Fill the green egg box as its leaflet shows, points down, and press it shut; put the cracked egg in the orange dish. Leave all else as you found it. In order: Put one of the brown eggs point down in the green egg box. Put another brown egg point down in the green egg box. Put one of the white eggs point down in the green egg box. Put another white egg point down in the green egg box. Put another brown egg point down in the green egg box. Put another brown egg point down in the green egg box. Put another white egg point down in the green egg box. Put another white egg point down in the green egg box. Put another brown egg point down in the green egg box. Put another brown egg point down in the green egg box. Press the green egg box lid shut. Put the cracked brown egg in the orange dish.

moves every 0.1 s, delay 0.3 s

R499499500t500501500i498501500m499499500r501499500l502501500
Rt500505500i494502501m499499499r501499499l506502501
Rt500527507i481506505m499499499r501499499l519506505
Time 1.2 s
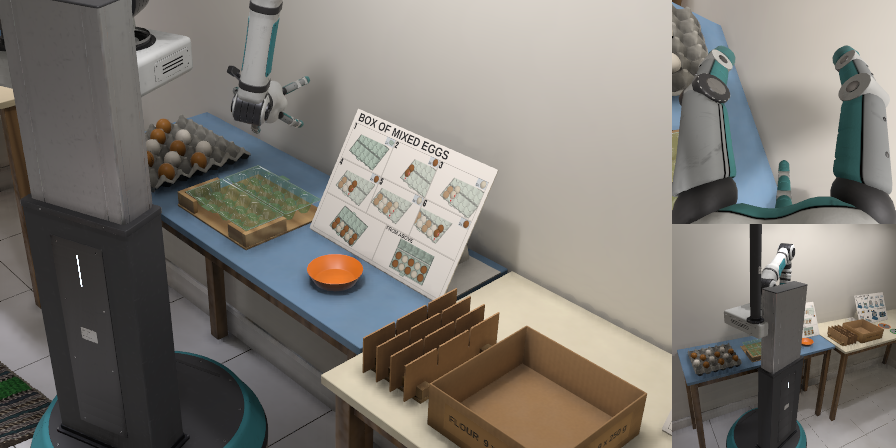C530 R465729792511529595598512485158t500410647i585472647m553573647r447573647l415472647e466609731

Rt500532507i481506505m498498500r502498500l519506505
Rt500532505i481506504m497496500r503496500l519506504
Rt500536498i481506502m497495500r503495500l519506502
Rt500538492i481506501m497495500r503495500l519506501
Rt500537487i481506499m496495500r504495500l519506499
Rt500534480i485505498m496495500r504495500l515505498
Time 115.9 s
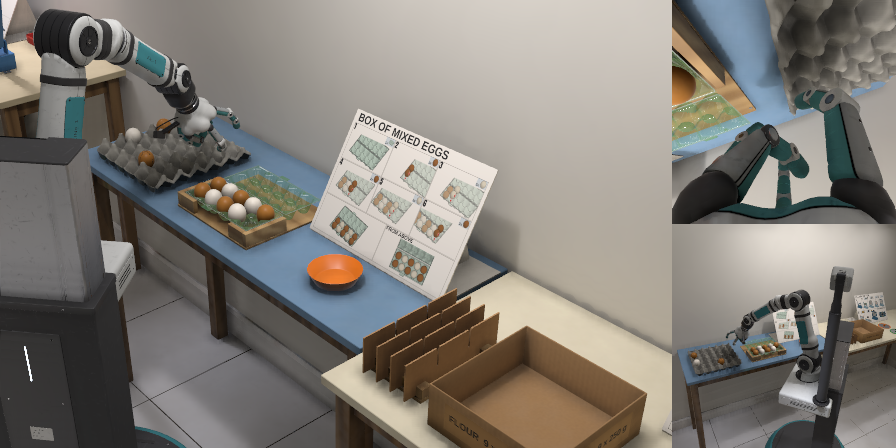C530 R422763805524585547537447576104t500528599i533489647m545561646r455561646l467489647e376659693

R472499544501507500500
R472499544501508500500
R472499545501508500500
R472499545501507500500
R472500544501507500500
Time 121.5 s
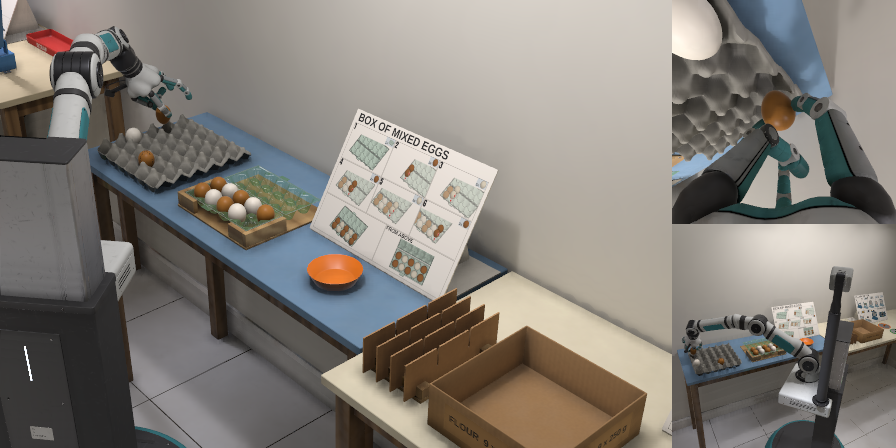C530 R383767866540585536563447557104t500528599i526491651m545561646r455561646l474491651e363697743

R514478473501489500500
R519479462500487500500
R523484454500489500500
R525492452500491500500
R525498451499493500500
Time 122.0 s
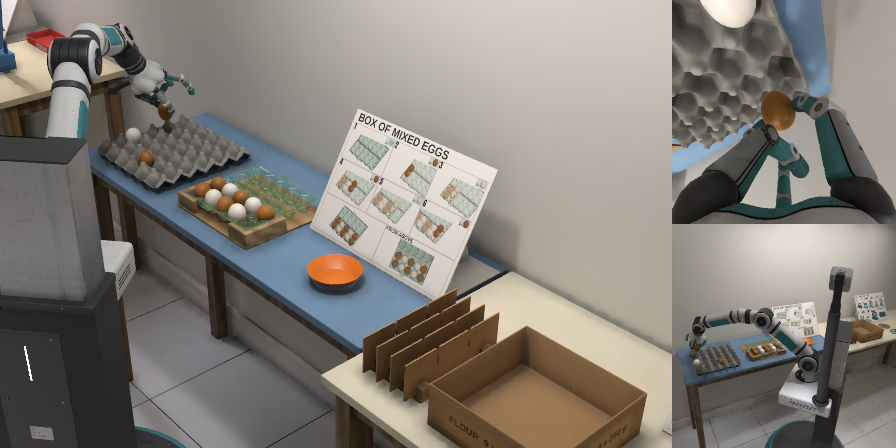C530 R387761858535584541555446564104t500528600i526491651m545561646r455561646l474491651e366686735

R525499450499494500500
R525499450499494500500
R525499450500494500500
R525499451500494500500
R526499450499494501500
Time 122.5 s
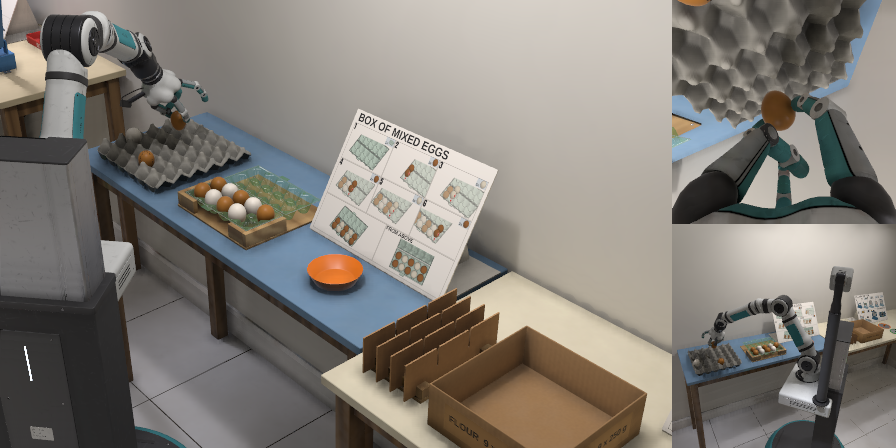C530 R400758833529584546544446571104t500528600i526491651m545561646r455561646l474491651e371667712

R526499450499493501500
R525499451500493500500
R525499451500494500500
R525499451499494500500
R525500450499494500500
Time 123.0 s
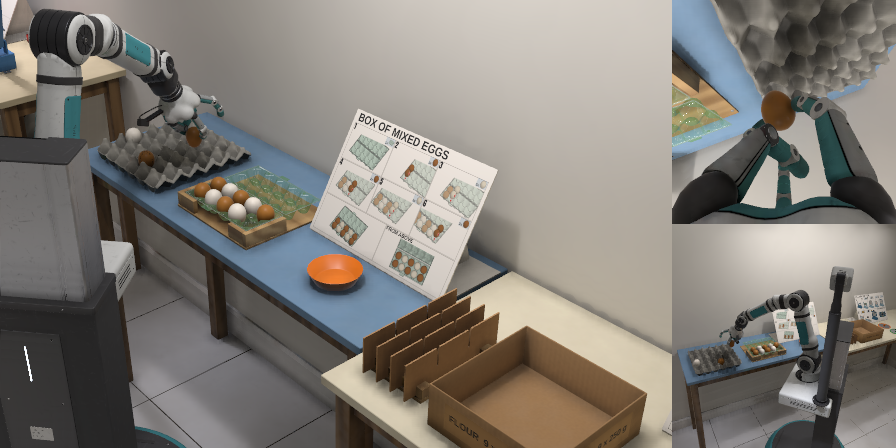C530 R414758807522584549535446576104t500528599i526491651m545561646r455561646l474491651e374658691

R525500450499493499500
R525499451499493499500
R525499451500493500500
R525499451500494500500
R525500451499494500500
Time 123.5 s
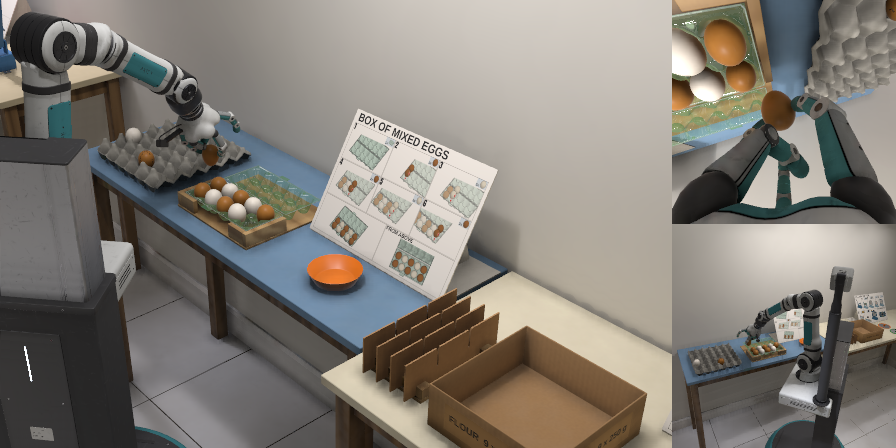C530 R427758783518584551527446580104t500528600i526491651m545561646r455561646l474491651e371655675

R525500451499493500500
R525500451499493499500
R525502451499494499500
R524506453499494500500
R522516459499494500500
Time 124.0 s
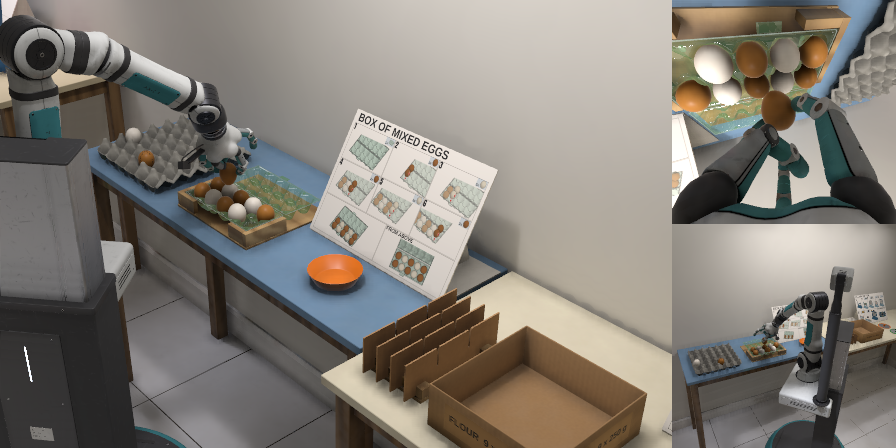C530 R442757754510584554516445582104t500528600i526491651m545561646r455561646l474491651e366654667

R518526467499495500500
R511532481
R504531493
R500524499
R499516499
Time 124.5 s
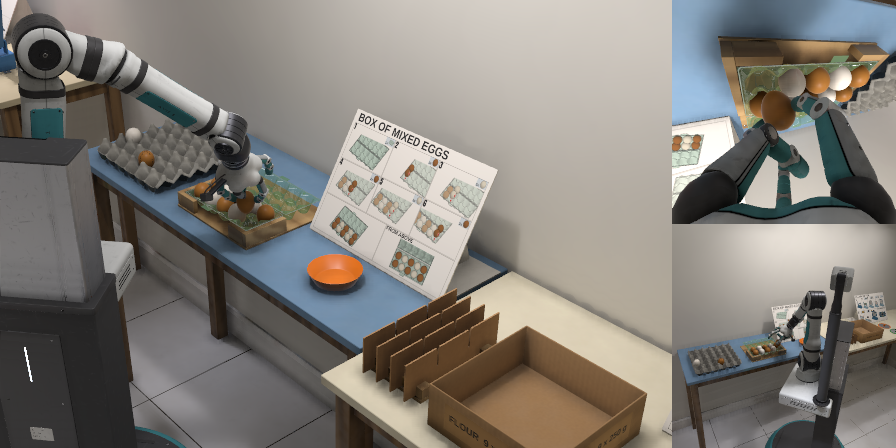C530 R453766733505584555508445583104t500528599i526491651m545561646r455561646l474491651e371654669

R500508499
R500502500
hold
hold
hold
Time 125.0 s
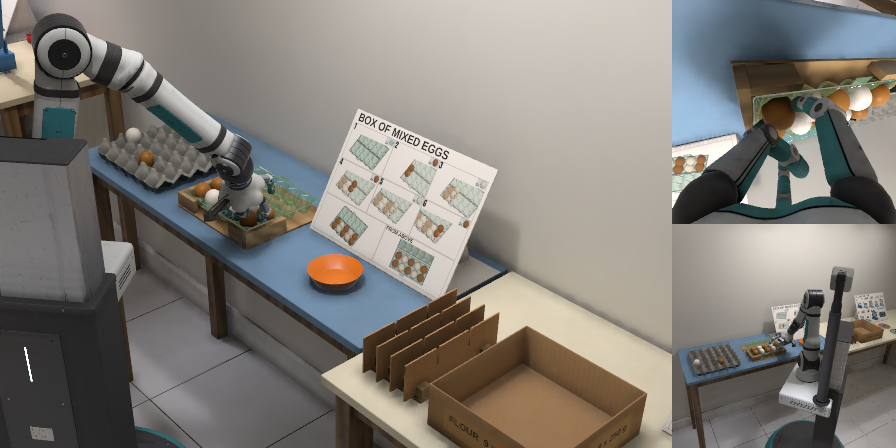C530 R454775732505584554508446584104t500528600i526491651m545561646r455561646l475492651e379655672

hold
hold
R499500501
hold
hold
hold
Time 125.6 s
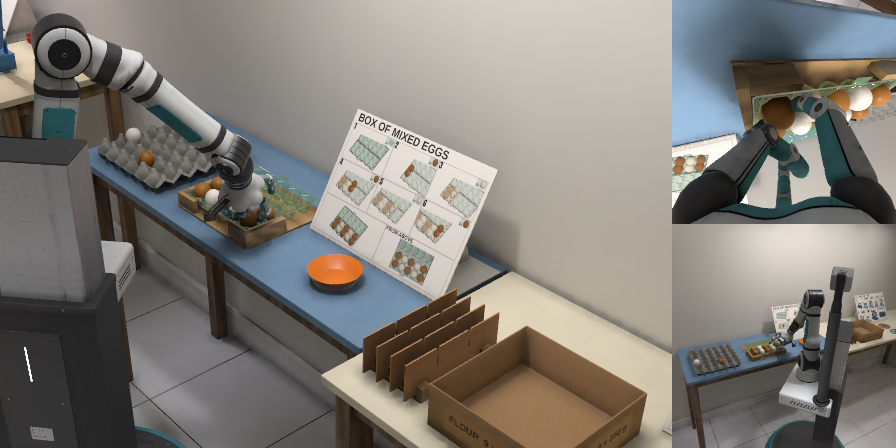C530 R454775733505584554508446584104t500528600i526491651m545561646r455561646l474492651e379655672

hold
Ri505498499l495498499
hold
hold
Ri504499500l495498500
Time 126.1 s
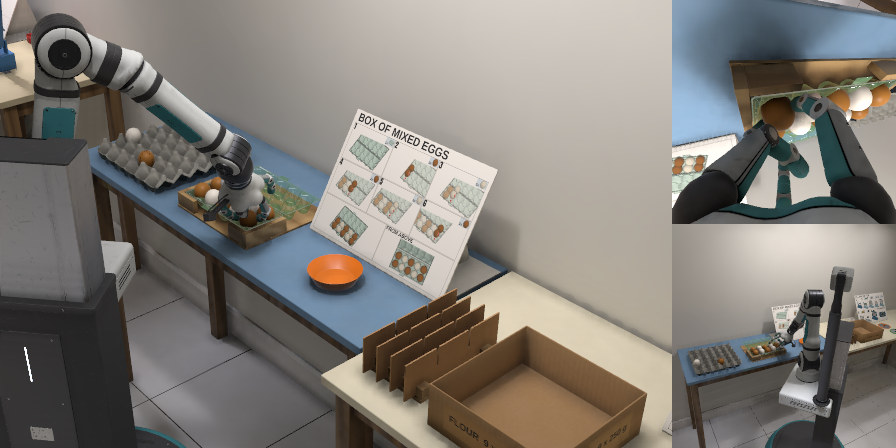C530 R454775733505584554508446584104t500528600i526491651m545561646r455561646l474492651e379655672

Ri503500499l497499499
Rl497499499
Ri501500498l499500498
hold
Ri501500498l500500498
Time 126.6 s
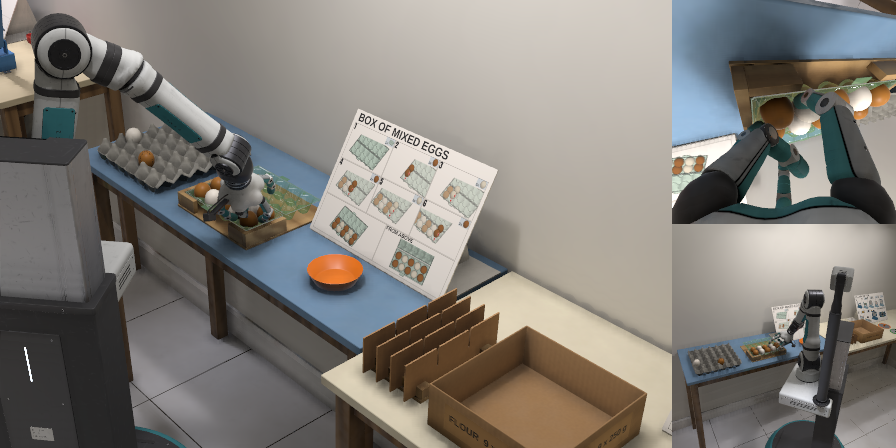C530 R453775733505584554508446584104t500528600i531490649m545561646r455561646l468490650e379655672

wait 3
R500490500
R500480501500501500500
R499473509500506500500
R498473517499513500500
R497480523499517500500
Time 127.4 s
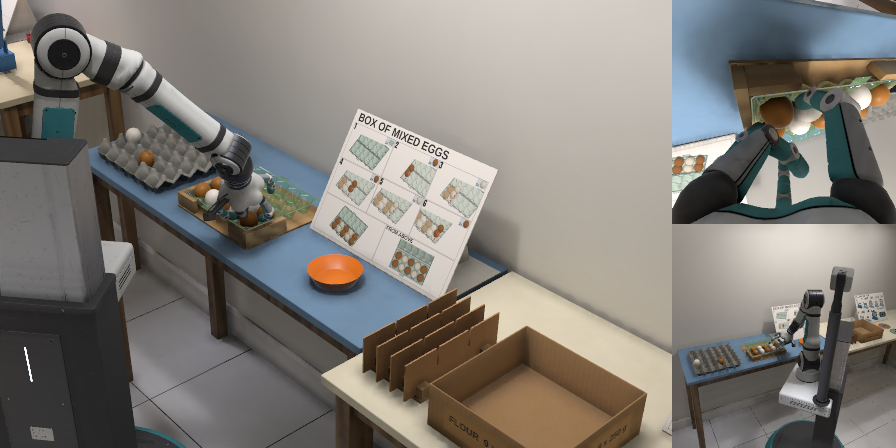C530 R454774733505584554508446584104t500528600i533490647m545561646r455561646l467490647e378655671

R497488525499518501500
R498495525499518501500
R499497524499518501500
R498498523499518501500
R498499523499517500500
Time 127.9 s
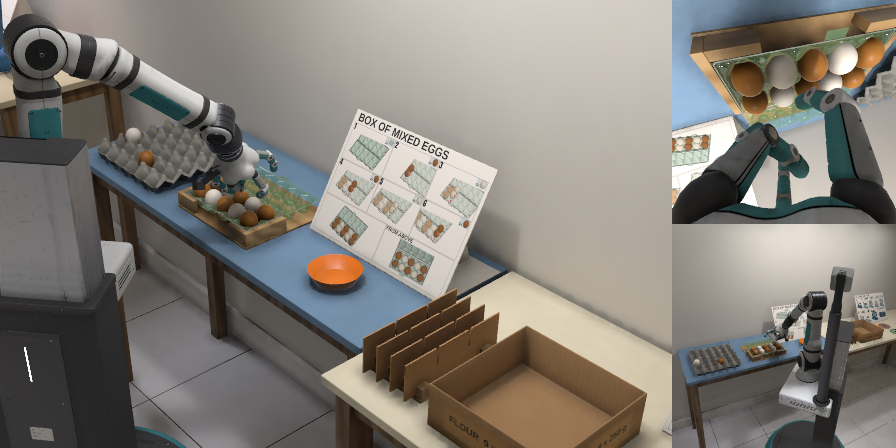C530 R453763742517585550527447581104t500528600i533490647m545561646r455561646l467490647e368654668

R498500522500516500500
R499500521500516501500
R499499521500516501500
R499499521500516501500
R498499522500516501500
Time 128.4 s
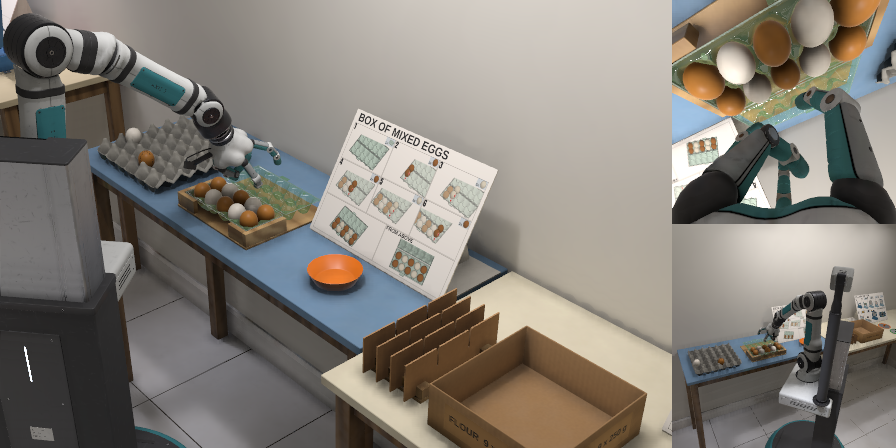C530 R452762754531586540551449569104t500528599i533490647m545561646r455561646l467490647e370654670

R498500523499517501500
R499499524499519501500
R499499524500519501500
R499499525501519501500
R499499525500519501500
